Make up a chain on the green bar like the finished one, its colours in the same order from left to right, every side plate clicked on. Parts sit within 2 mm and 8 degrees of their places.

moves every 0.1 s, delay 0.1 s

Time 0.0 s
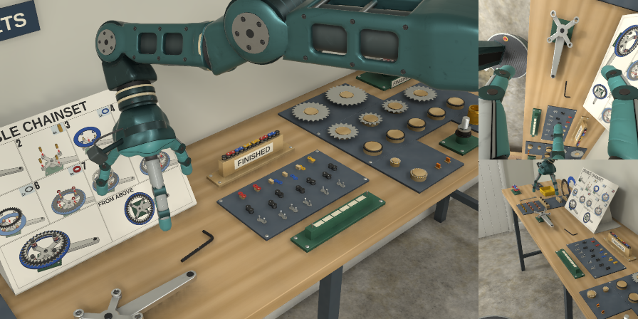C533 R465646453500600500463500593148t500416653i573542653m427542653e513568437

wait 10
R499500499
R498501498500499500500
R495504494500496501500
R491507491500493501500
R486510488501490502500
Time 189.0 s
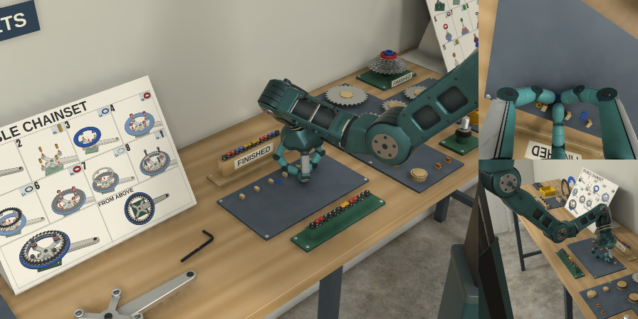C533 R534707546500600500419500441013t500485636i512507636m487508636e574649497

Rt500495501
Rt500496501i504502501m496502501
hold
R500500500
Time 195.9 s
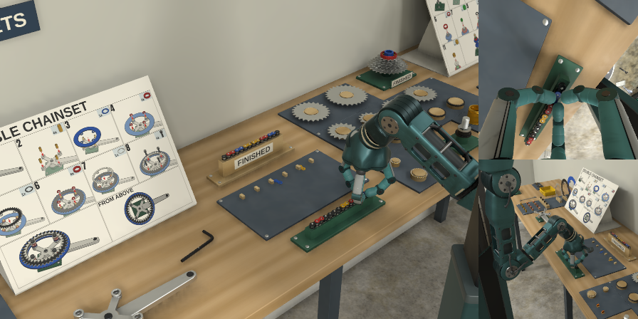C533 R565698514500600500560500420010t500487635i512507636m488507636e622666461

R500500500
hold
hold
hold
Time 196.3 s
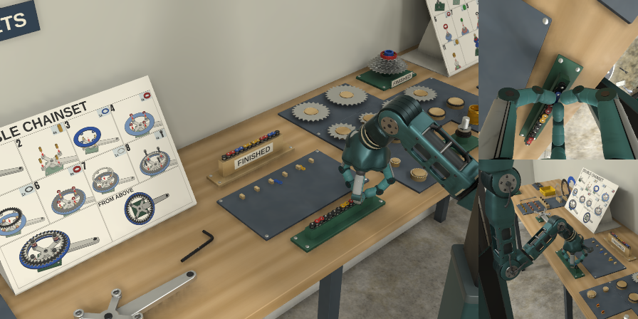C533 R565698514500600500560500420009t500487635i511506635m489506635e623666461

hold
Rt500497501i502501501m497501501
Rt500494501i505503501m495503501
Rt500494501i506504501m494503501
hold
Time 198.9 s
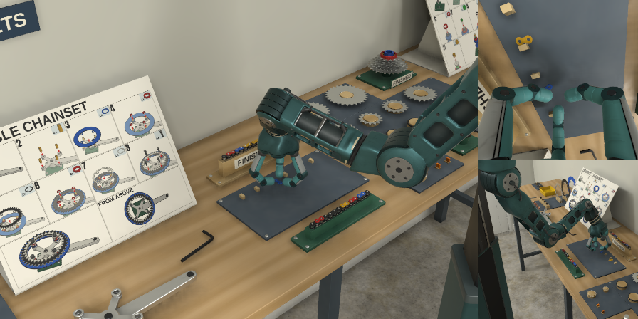C533 R521702534500600500490500401023t500481636i517510637m483510636e577655487

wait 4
R500501500
R500504500
R499508501500499500500
R499510501
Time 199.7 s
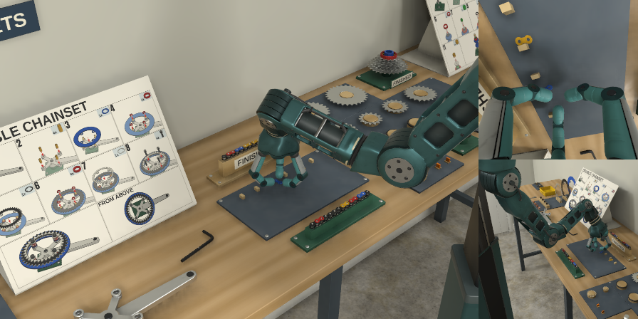C533 R521703534500600500490500401023t500481636i517510637m483510636e577655487

R499508501
R500505500
R501502499
R502502496
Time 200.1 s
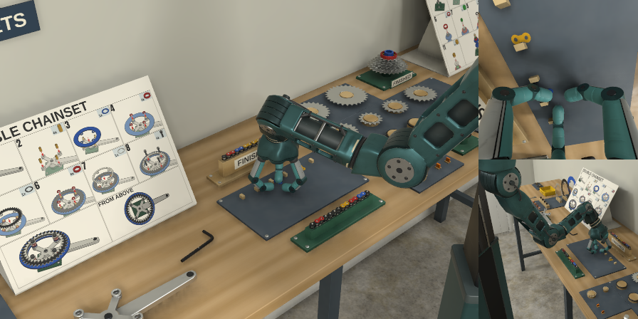C533 R521706534500600500491500400022t500481636i517510637m483510636e577655487

R503501493
R504501490t500499501
R504501488500500500500
R504501489
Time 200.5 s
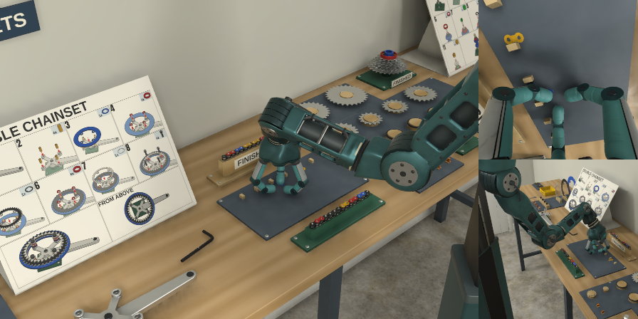C533 R522706531500600500491500400022t500481636i517510637m483510636e579657484

R503501492t500499501
R502500496
R501498499500501500500
R500494501500504500500t500499501
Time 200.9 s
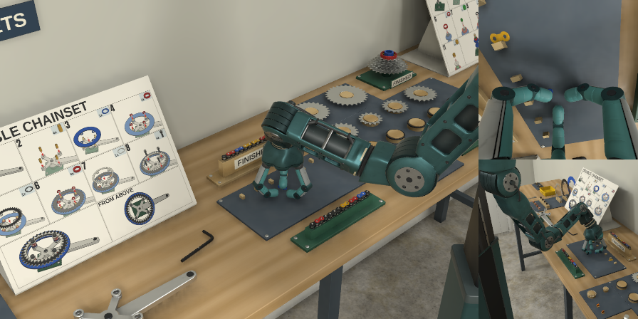C533 R523706528500600500491500400023t500480636i517510637m483510636e581657483

R499491506500517500500
R499490510500530500500t500501500
R500493512500534500500
R500497511500530500500
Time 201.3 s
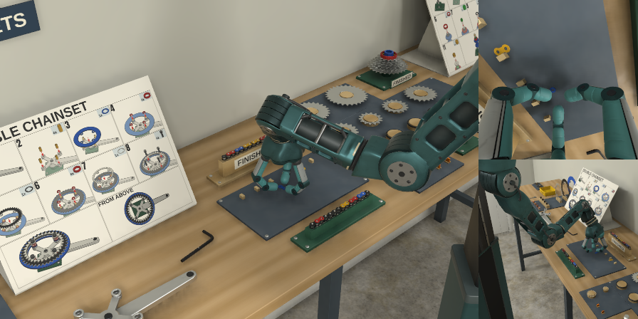C533 R523703530500600500467500405023t500480637i517510637m483510636e576655486

R500499507500517500500
R500499502500506500500
hold
hold
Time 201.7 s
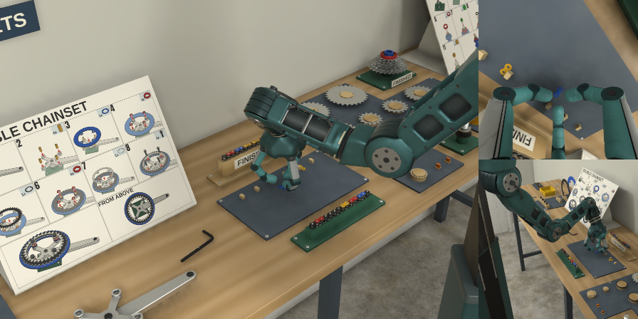C533 R523702534500600500442500419023t500481637i517510637m483510636e571651489

hold
hold
hold
R500504500
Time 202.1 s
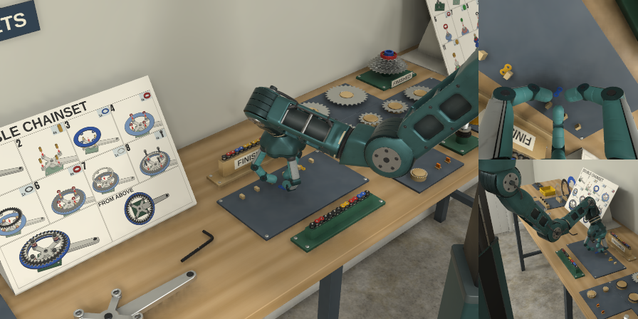C533 R523702533500600500442500419023t500481637i517510637m483510636e571651489

R501508500
R501509500500501500500
R500509500
R500507500
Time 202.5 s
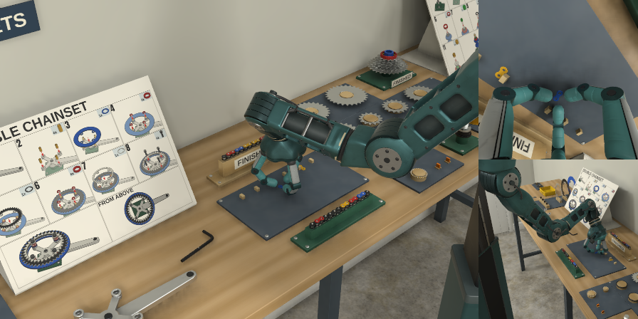C533 R523706533500600500441500419023t500481637i517510637m483510636e572651489

hold
R500502500t500499500
hold
hold
Rt500504500i496498500m504498500
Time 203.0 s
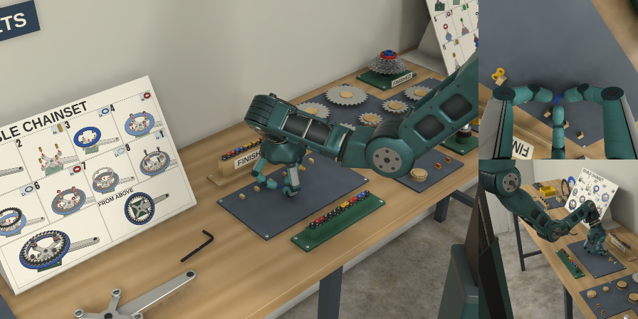C533 R523707533500600500441500419022t500481636i517510636m483510636e572651489

hold
hold
Rt500504501i496498501m504498501
Ri496498501m504498501
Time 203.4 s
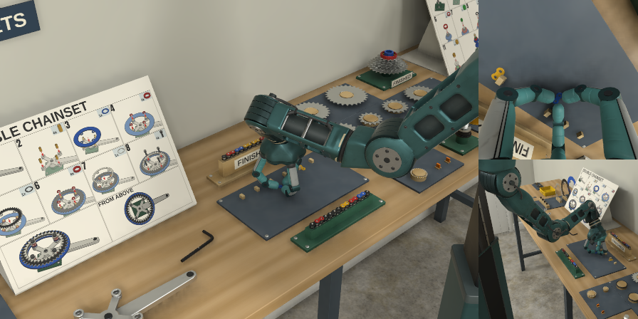C533 R523707533500600500441500419013t500485636i513508636m487507636e572651489

Rt500503501
Rt500500499i500500499m501499499
Rt500501498i498499498m502499498
hold
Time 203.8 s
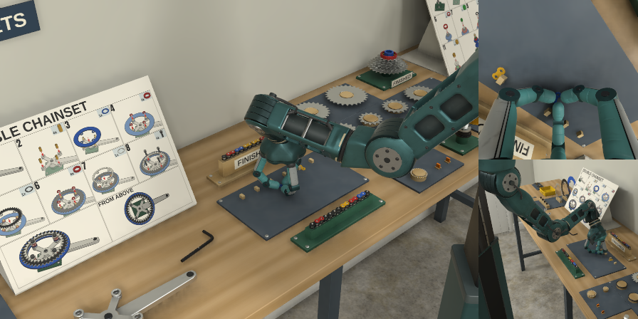C533 R523706533500600501441500419011t500486637i512507637m488507637e572651489

hold
Ri499499499
hold
hold
R501500500
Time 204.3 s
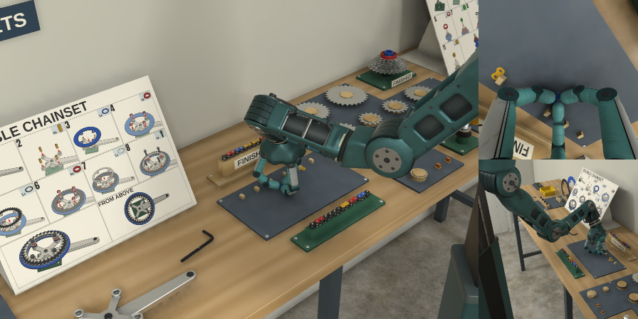C533 R523707533500600500441500419011t500486636i512507636m488507636e572651489

R501497500
R502492498500498500500
R503487495500494500500
R508485486499485500500
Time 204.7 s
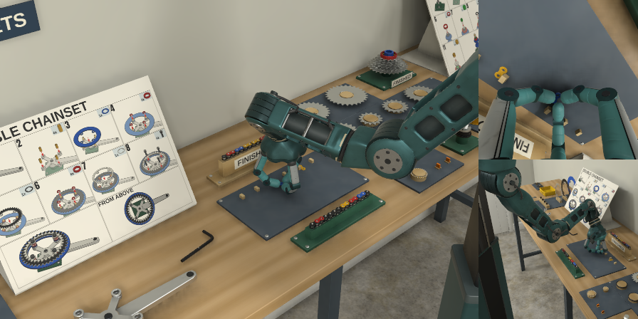C533 R524704533500600500444500417011t500486636i512507636m488507636e573652488

R514484477499475500500
R521485467500464500500
R525487459500456500500
R528492454500451500500
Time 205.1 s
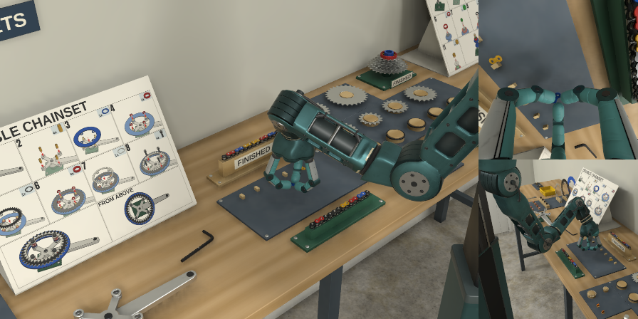C533 R532697519500600500491500400011t500486636i512507636m488507636e588661478

R529496454500449500500
R526499459500454500500
R522501466500461500500
R515502476500472500500
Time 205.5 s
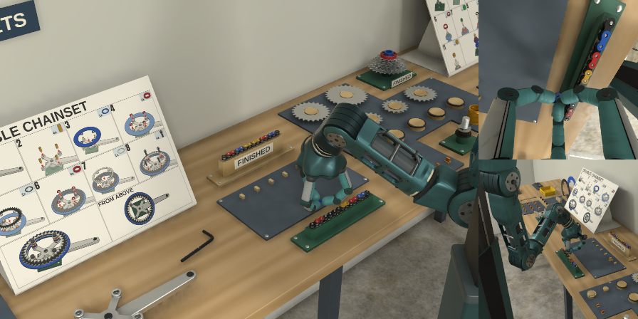C533 R542696503500600500549501413011t500486636i512507636m488507636e605666470

R509502485499483500500
R504501492499492500500
hold
hold
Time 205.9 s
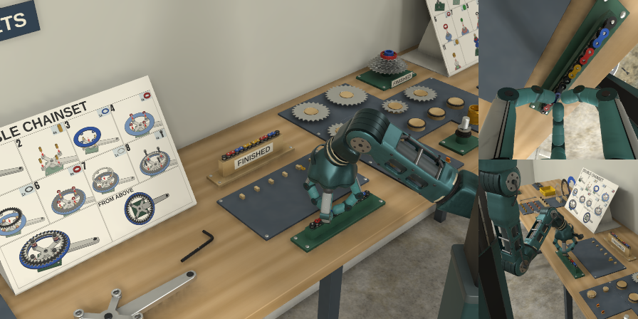C533 R546697498500600500568500427011t500486636i512507636m488507636e615667467

hold
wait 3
R500502500500499500500
R500503500500498500500
R500503499
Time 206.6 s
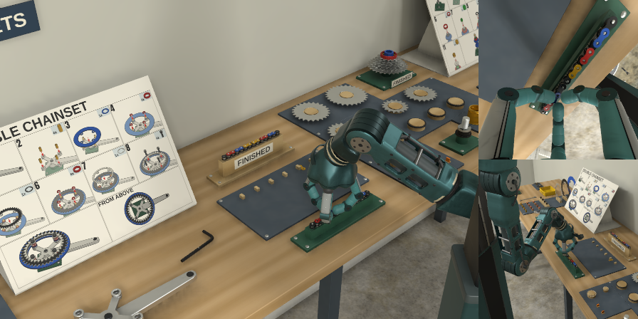C533 R545697498500600500568500427011t500486636i512507636m488507636e615667467

R500503499
R501502500
hold
R500500501
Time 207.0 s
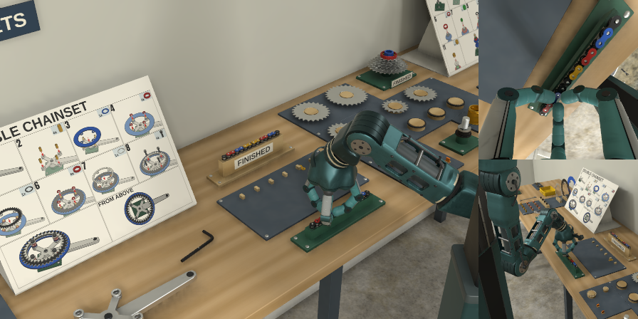C533 R546698498500600500569500428011t500486636i512507636m488507636e616667467

R499500502
R499500501
R499500499
hold
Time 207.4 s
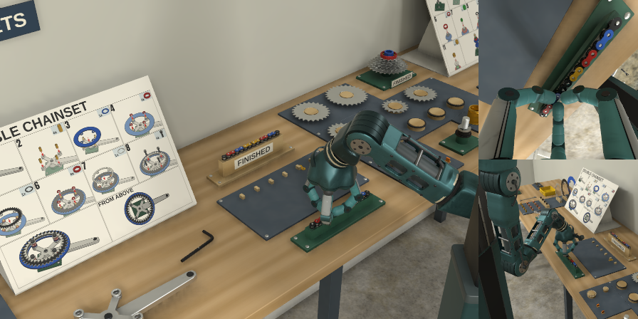C533 R545698498500600500569500428009t500487635i511507635m489506636e616667467

R500500499
hold
R500500500
Ri498499500
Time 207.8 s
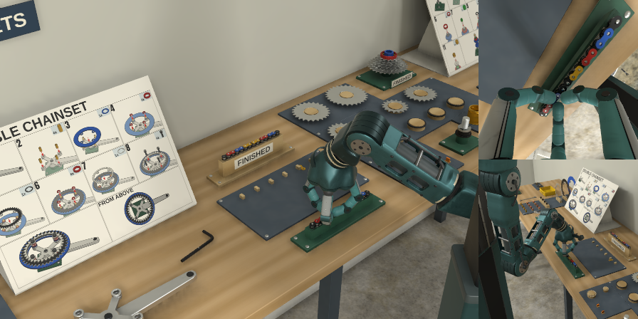C533 R545698498500600500569500428009t500487635i511507635m490506636e616667467

R500500500
Ri499499500
Ri500500499
Rt500499500i501501500m499500500
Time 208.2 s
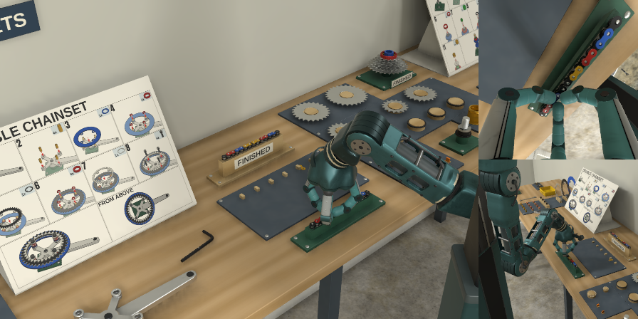C533 R546698498500600500569500428009t500487635i511506636m490506636e616667467

Rt500498500i502501500m499501500
Rt500497500i503502500m498501500
Rt500495500i505503500m494503500
Rt500496501m495503501
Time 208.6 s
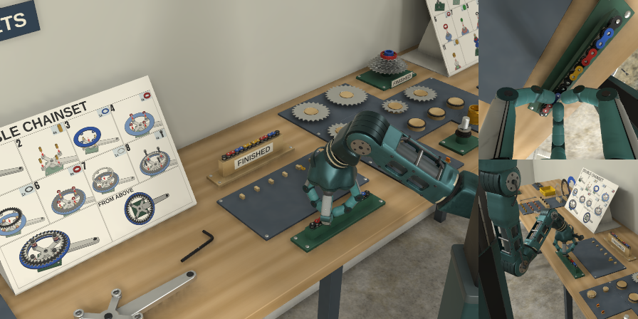C533 R545698498500600500569500428013t500484635i513507636m488507636e616667467

Rt500497501i503502501
Ri502501501m498501501
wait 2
R500499500
R500497500
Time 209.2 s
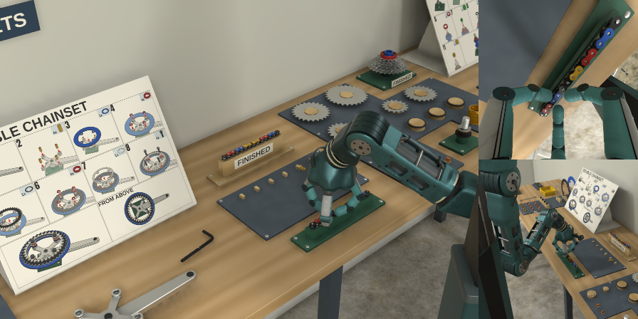C533 R546698498500600500569500428022t500481636i517510636m484509636e616667467

R500494500
R500492500
R500493500
R500495500
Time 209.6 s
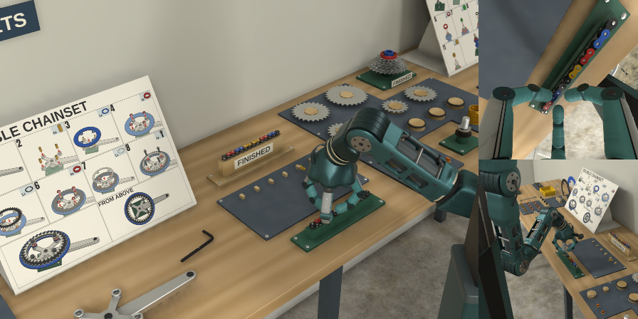C533 R545695498500600500569500428022t500481636i517510636m484509636e614667467

hold
hold
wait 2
Re501497500
Re503491499
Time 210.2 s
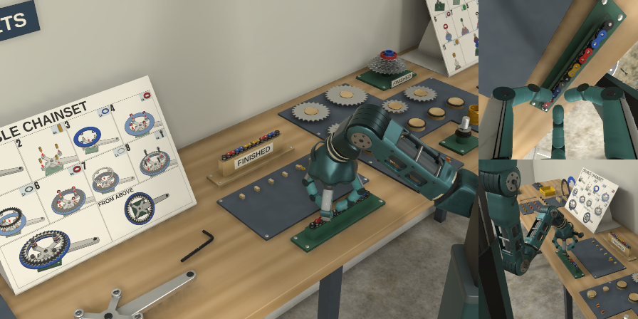C533 R546695498500600500569500428022t500481636i517510636m484509636e614667467

Re505488498
Re505489498
R501500500
hold
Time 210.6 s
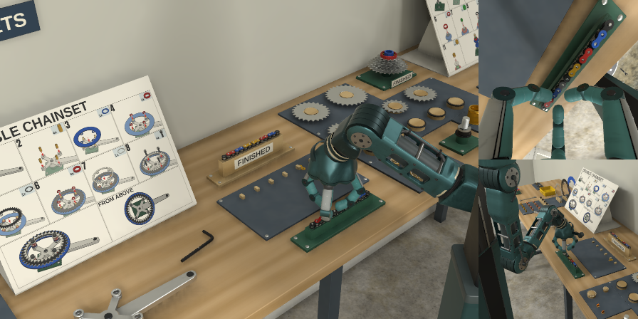C533 R545695498500600500569500428022t500481636i517510636m484509636e616663467

hold
hold
R499500501500501500500
R499500502500503500500
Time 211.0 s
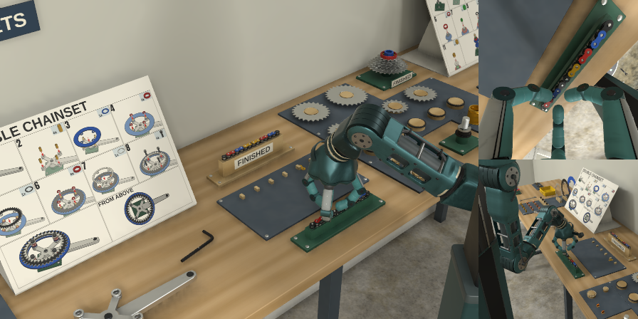C533 R546695498500600500569500428022t500481636i517510636m484509636e616662467

R499500505500507500500
R498500510500512500500
R496500517500519500500
R495500522500526499500
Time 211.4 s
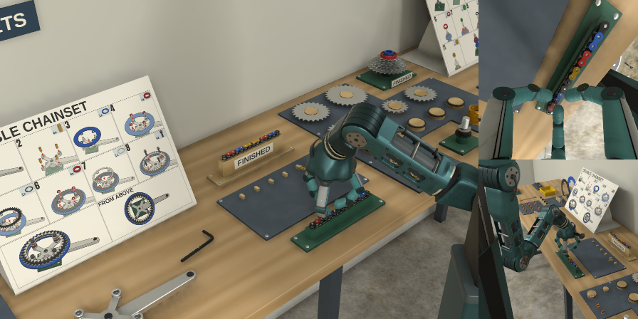C533 R544695502500600500555500416022t500481636i517510636m484509636e612662468

R493500528500534499500
R492500534500540500500
R491501539501545500500
R490502541501549500500
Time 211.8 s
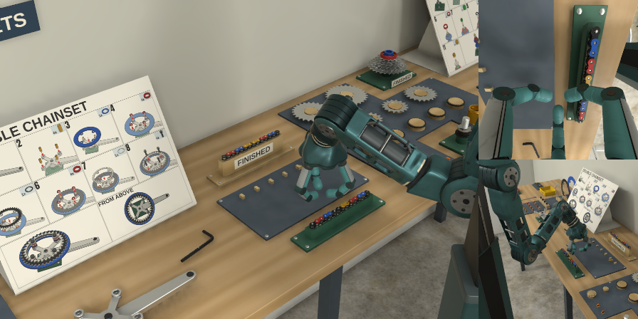C533 R542695514500600499509499400022t500481636i517510636m484509636e602661472

R490504543500552500500
R490505544500552500500
R490506543501548499500
R490508540501543499500
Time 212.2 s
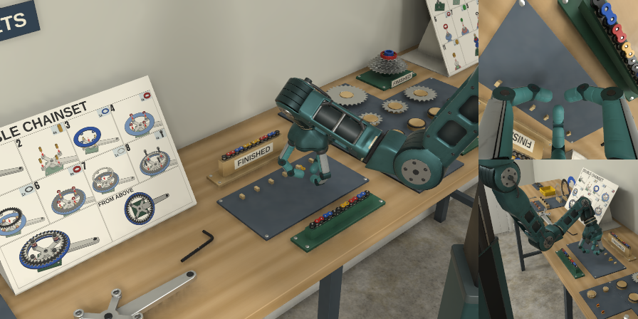C533 R536697534500600500432500427022t500481636i517510636m484509636e580652488

R492508535500536500500
R493508530500530500500
R495507524500528500500
R496506518501526500500
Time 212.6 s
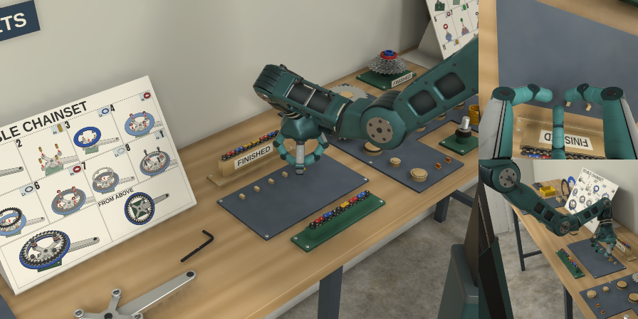C533 R533700547500600500407500463022t500481636i517510636m484509636e571642499

R498505512501521500500
R499503507500516500500
R500502503500509500500
R500501501
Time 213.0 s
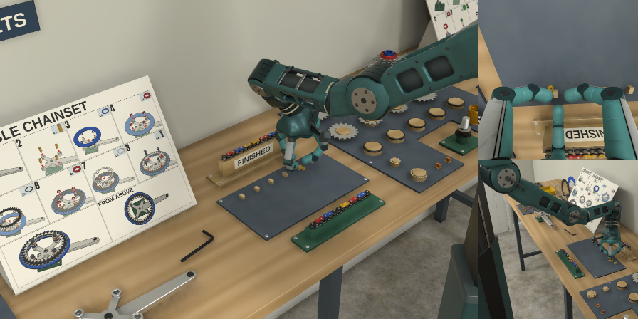C533 R532702552500600500400500492022t500481636i517510636m484509636e565631509

hold
hold
hold
R500500499500489500500
R501500497500478500500
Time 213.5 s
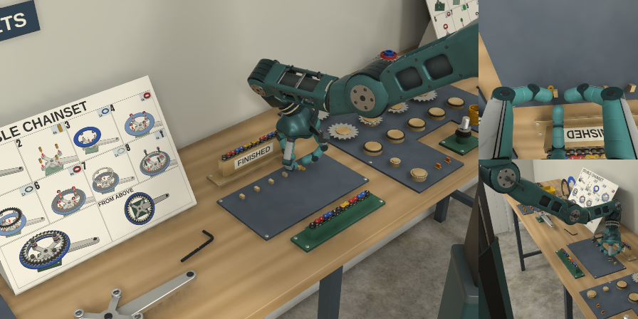C533 R532702552500600500401500486022t500481636i517510636m484509636e565632508

R501500496500472500500
R501500496500472500500
R501500498500481500500
hold
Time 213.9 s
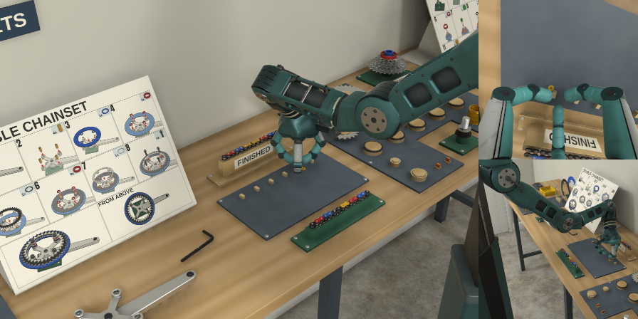C533 R533702550500600500412500453022t500481636i517510636m484509636e569639503

hold
hold
hold
hold
hold
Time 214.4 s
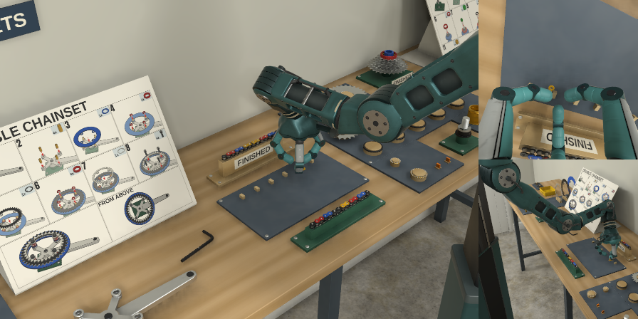C533 R533702550500600500413500451022t500481636i517510636m484509636e570640502

R500501500
R500504500
R500508500
R500510499
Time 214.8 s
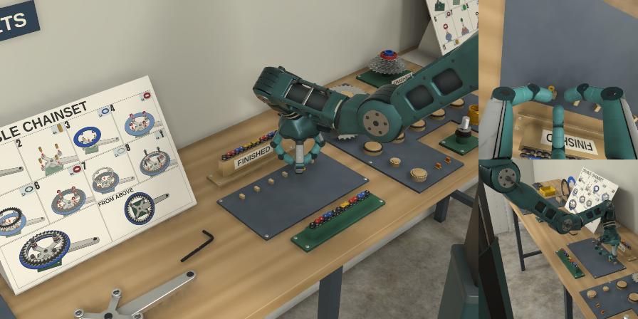C533 R533703550500600500413500451022t500481636i517510636m484509636e570640502

R499508500
R499505500
R500502499
R502501498
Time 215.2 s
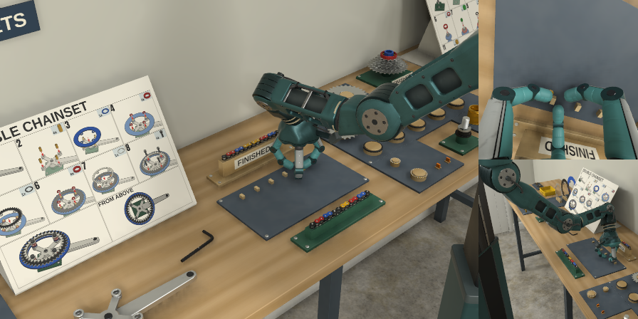C533 R533706550500600500413500451022t500481636i517510636m484509636e569639502

R504501496t500499501
R506501493
R508501490
R509501488
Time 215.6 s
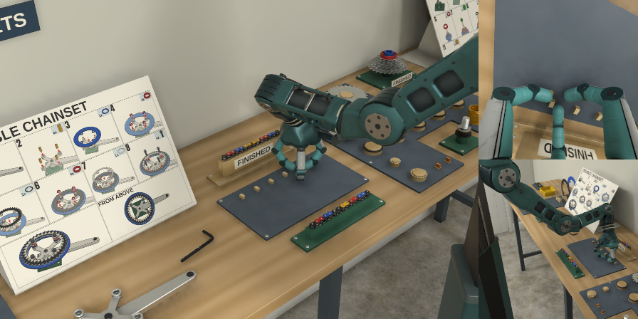C533 R534706549500600500413500451022t500481636i517510636m484509636e571642500

R510501488
R510501489t500498501
R507501492
R505501495
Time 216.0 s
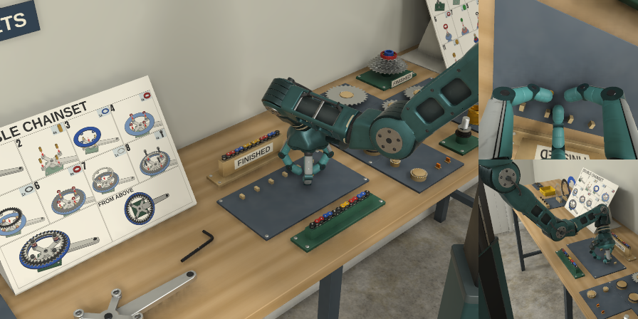C533 R538706544500600500413500451022t500481636i517510636m484509636e576646496

hold
R501499499t500499502
R501495501500498500500
R502491502500494500500
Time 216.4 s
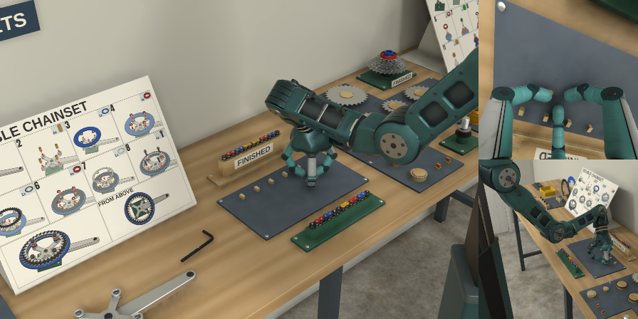C533 R539706542500600500413500451023t500480636i517510636m484509636e577648495

R505491505500487500500t500501499
R506493507500481500500
R505496506500484500500
R503498504500491500500
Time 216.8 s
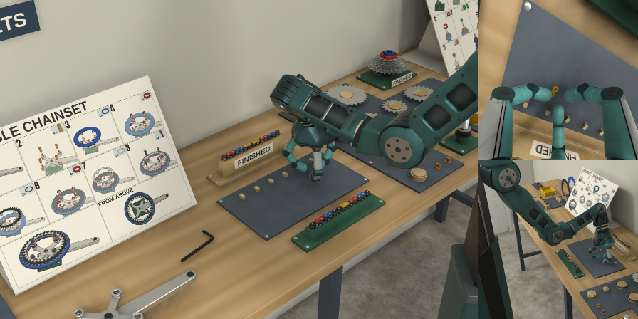C533 R541703544500600500423500436023t500480637i517510636m484509636e580650494

hold
R500500500500499500500
hold
hold
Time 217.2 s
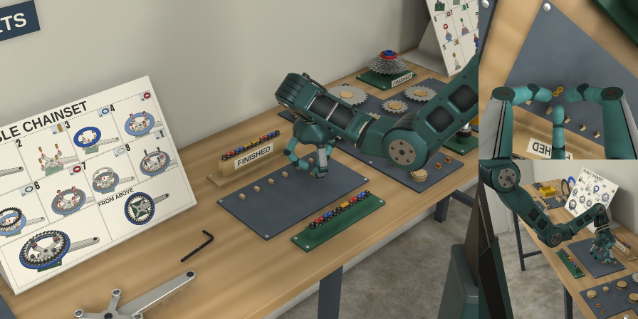C533 R541702545500600500428500430022t500480637i517510636m484509636e581650493

hold
Rt500501499i498499499m502499499
Rt500502499
Rt500501499i499499499m501499499
Rt500501501i500500501m500500501
Rt500500501
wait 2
R500504500500503500500
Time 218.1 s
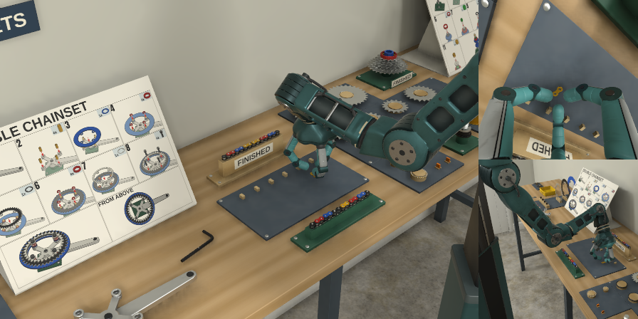C533 R541702545500600500428500430020t500481637i516509637m484509637e581650493

R501508500500505500500
R501509499500505500500
R501509499500503500500
R500507500
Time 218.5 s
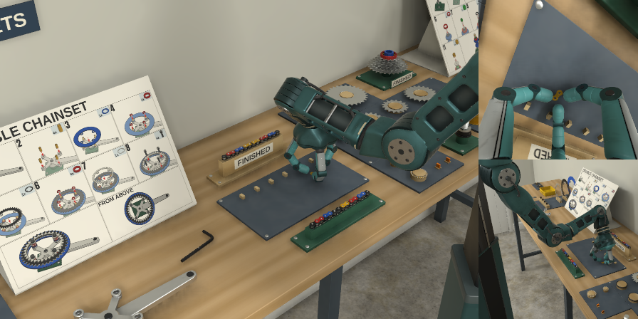C533 R542705545500600500424500435020t500481637i516509637m484509637e581650494

hold
R500502500
Rm499501500
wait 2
Rt500505500i496497500m504498500
hold
